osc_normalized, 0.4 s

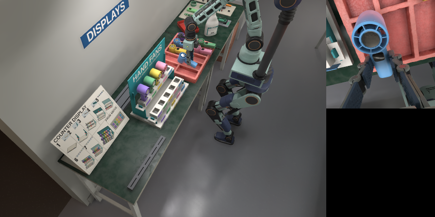R 370 217 128, -8 -1 -100, 0 -100 1, 34. Base. Camera -24 1387 1266, 27 -52 -81, -89 -45 0

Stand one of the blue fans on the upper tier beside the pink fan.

[0.086, 0.279, 0.068, -0.005, -0.458, -0.004, 0.65, 0.000, 0.000, 0.000]
